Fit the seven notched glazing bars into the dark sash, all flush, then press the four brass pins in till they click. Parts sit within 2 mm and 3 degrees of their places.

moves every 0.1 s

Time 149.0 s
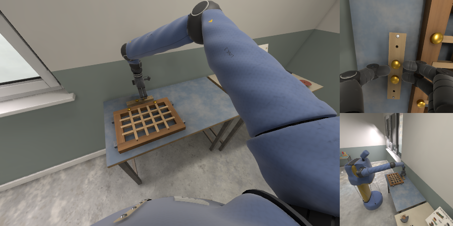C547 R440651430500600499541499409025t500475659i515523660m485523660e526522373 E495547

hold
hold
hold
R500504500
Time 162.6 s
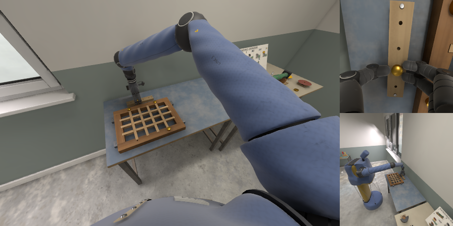C547 R429658426500600500541500409025t500475658i515522659m485523659e516529372 E495547

Rt500505500i500496501m500496501
Ri500496501m500496501
Rt500503500i500496500m500496500
Rt500498500i500496500m500501500
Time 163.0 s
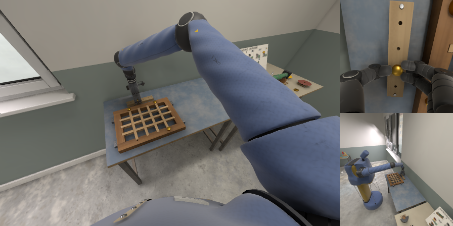C547 R429658426500600500541500409018t500479659i515518660m485520660e516529372 E495547

Ri500495500
hold
Ri500499501
Rt500502499i500501500m500499500
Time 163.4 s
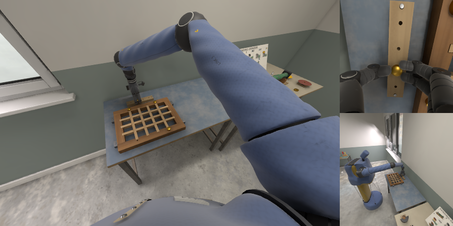C547 R429658426500600500541500409018t500478658i515515659m485520659e516529372 E495547

Rt500504499i500499500m500498500
hold
Rm500497500
Ri500498500
Rt500503499
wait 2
R499498499
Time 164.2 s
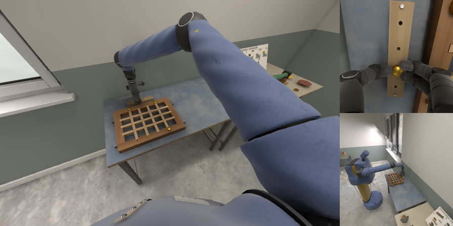C547 R429658426500600500541500409015t500480658i515515659m485520659e516529372 E495547

R499496499
R499492499
R500488498t500503499i500497498m500496498
R501483496
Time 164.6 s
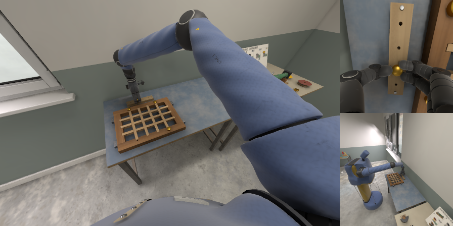C547 R429657426500600500541500409015t500480658i515515660m485520660e517527372 E495547

R501480492
R504480478
R507484462t500502500i500498500m500497499e520483501
R510489450e525485502
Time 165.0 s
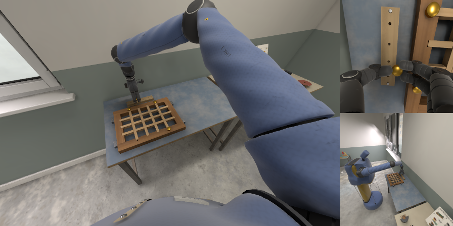C547 R431649417500600500541500409015t500480658i515514659m485520660e523520372 E495547

R510494445e524490502
R511498443t500503499i500498499e522493502
R511499443m500496498e520495502
R510500443e517497502
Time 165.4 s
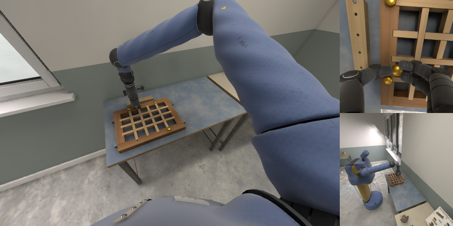C547 R436647395500600501541501409015t500480659i515514660m485520660e533515373 E495547

R510500442t500504498i500497498e514500502
R511500442e512499501
R511500443e509500501
R510500442e506500501
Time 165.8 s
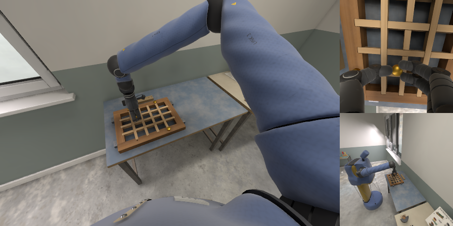C547 R441648371500600501541501409014t500480658i515514660m485520660e539513373 E495547

R510500442e504500501
R511500442e501501500
R511500444e499501500
R509501451e497503501
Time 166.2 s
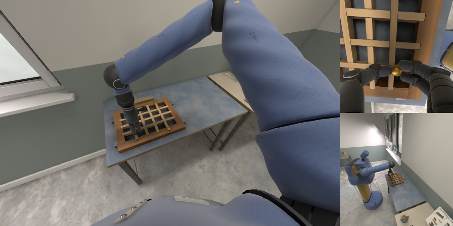C547 R446648348500600501541501409014t500480658i515514660m485520660e539512373 E495547

R507502459e495504501
R504504471e496506502
R503505482t500503499i500498499e496505501
R501503491t500502499
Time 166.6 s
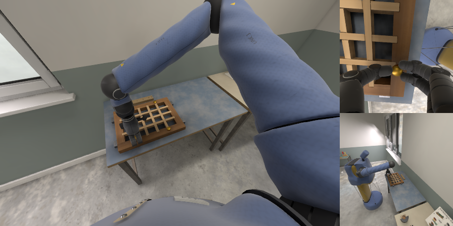C547 R448649335500600501541501409014t500480658i515514660m485520660e536513373 E495547

hold
hold
hold
R500501499
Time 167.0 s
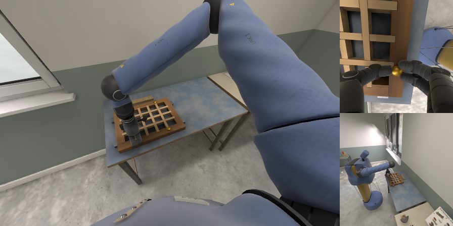C547 R449650334500600500541500409015t500480658i515514660m485520660e536514373 E495547

R500503499
R500504500
R499504500
R499504499
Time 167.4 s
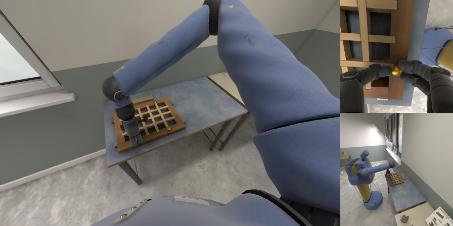C547 R449652334500600500541500409015t500480658i515514660m485520660e536515374 E495547

R499504499
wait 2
Rt500503499m500496498
Rm500495498
Rt500505499i500497499
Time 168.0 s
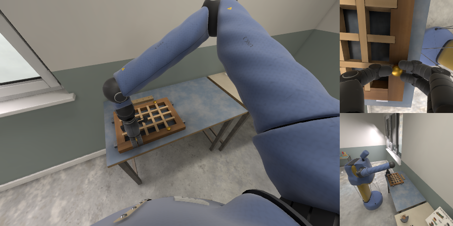C547 R449653334500600500541500409014t500480658i515514659m485520660e536516374 E495547

R499501500t500508497i500495498m500492496
Rt500509496i500493497m500490495
R499502500
R499504499
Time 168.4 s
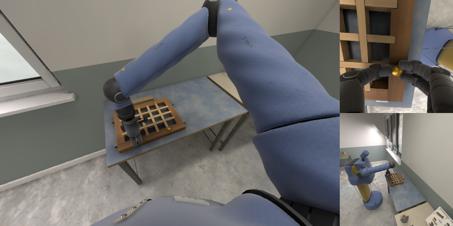C547 R449653335500600500541500409014t500481658i515514659m485520660e536516374 E495547

R499504499
R499503499
hold
hold
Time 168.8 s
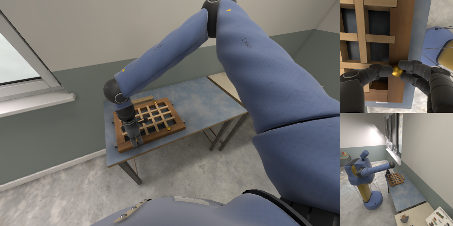C547 R449654334500600500541500409013t500481658i515514659m485520660e535517374 E495547

hold
R499501500t500504499i500496499m500495498
R499500500t500500501i500499500m500499500
Rt500498500i500501500m500501500
R499499499t500497500i500503500m500503500
R499495499t500496500i500504500m500504500
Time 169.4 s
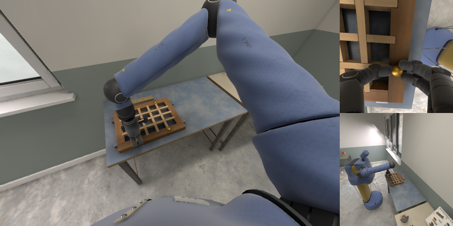C547 R449654335500600500541500409017t500479658i515515659m485521660e536517374 E495547

R499490498t500497500i500504500
R500489496i500505500m500501500
R501491492i500505500m500499500
R503495488
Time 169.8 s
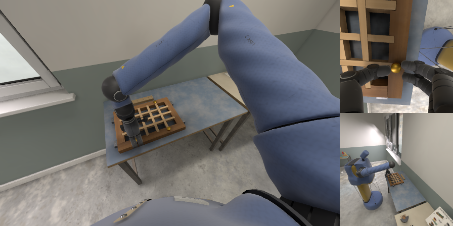C547 R449651334500600500541500409023t500476658i515520659m485524660e536514373 E495547

R504498485
R502502489
R500505495
R499507498
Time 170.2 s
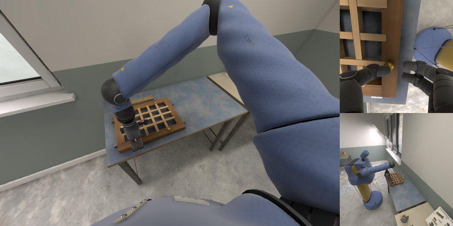C547 R451651329500600500541500409024t500476658i515522660m485523660e535515374 E495547

R499507499t500499501e500505502
R500508498e500505502
R500508498t500499503e500506502
R500508498t500499504i500501501
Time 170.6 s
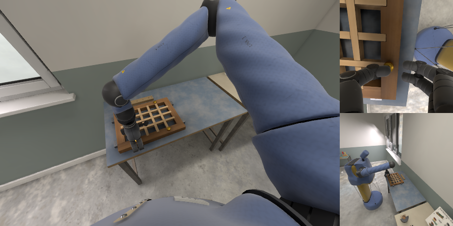C547 R450653330500600501541501409024t500476656i515522660m485523660e534516374 E495547

R500506498t500499504
R500506498t500498505
hold
Rt500497506
hold
Rt500496506
Rt500496506
R500505498498500499500t500490506i500505499m500505500
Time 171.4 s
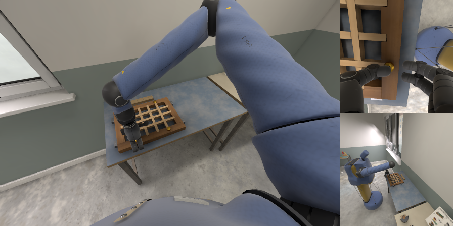C547 R450653330499600502541502409024t500477657i515523660m485523660e534516374 E495547

R500498498t500480507i500513502m500513502
R500488498t500472515i500521515m500521515
R500474500t500458518i500521516m500521516
R502462501t500466512i500523513m500523513e515473493
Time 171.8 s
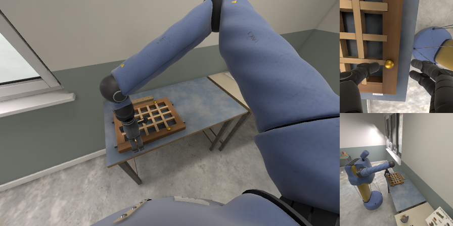C547 R451645329500600500541500409084t500441675i515547675m485547675e537512373 E495547

R509455506t500489504m500515505e527467492
R517457513t500501501i500508502e536470492
R526466523t500508499e546479494
R533476529e551486495
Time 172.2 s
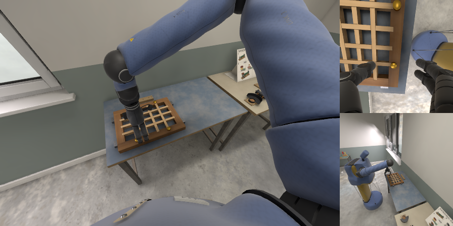C547 R458630336500600500541500409099t500437677i515558678m485558678e551499370 E495547

R537483531e552491495
R538485532e551492493
R537486531
R537486532
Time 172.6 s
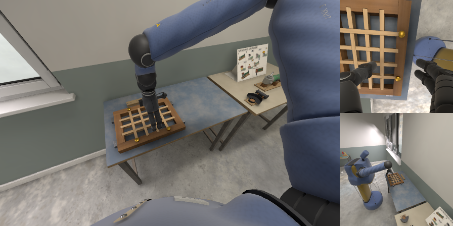C547 R473624349500600499541500409096t500440676i515558678m485558678e572496366 E495547

R537486531
R538486532e545495487
R537486531e541494486
R538485532e540496485
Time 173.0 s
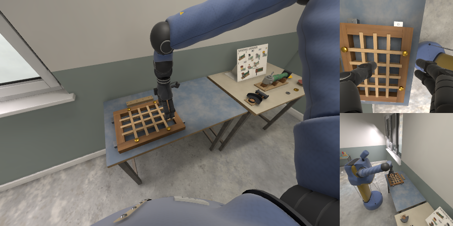C547 R491618365499600499541499409096t500440676i515558678m485558678e591494361 E495547

R538486532501500499500e539498485
R537486531e535499485
R533487528e529498487
R527489523
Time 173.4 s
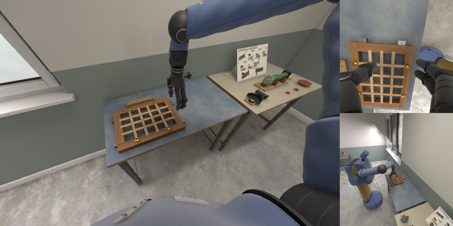C547 R506613378499600499541500409096t500440676i515558678m485558678e606493355 E495547

R519492516
R511495509
R504497504
hold
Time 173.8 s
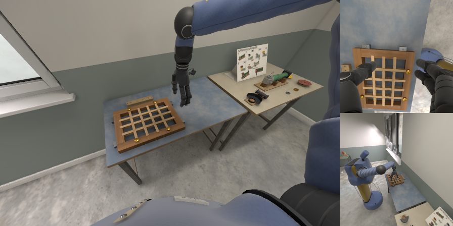C547 R510611382500600499541500409096t500440676i515558678m485558678e610493353 E495547

hold
hold
hold
hold
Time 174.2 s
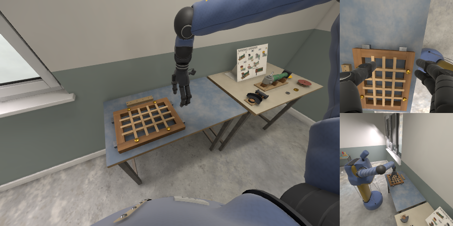C547 R510611382500600500541500409096t500440676i515558678m485558678e610492353 E495547

hold
hold
hold
hold
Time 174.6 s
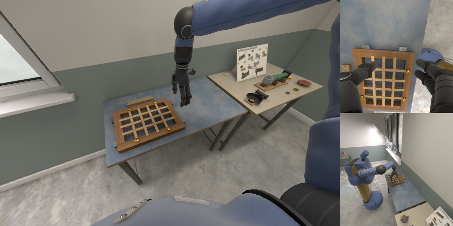C547 R510611382500600500541500409096t500440676i515558678m485558678e610492353 E495547

done
